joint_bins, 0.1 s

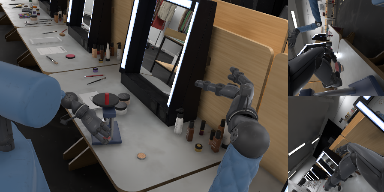R joints 83 18 -5 91 77 -73 77, 608 -130 517, -8 100 4, 100 8 3, 96, tips 17 -13 122, 29 106 123, 6 107 125, -18 107 121. L joints 92 89 -96 121 133 -27 -112, 504 308 75, 70 -17 -69, 10 99 -14, 18, tips 17 -22 108, 26 -69 109, 6 -44 68, -13 -42 60. Torso joints 232. Camera 83 -634 822, 46 75 -47, 87 -49 7

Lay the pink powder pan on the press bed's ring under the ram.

128 128 128 128 128 128 128 255 128 128 128 128 128 128 128 128 128 128 128 128 126 133 127 118 146 114 103 37 128 128 128 128 128 128 128 128 128 128 128 128 128
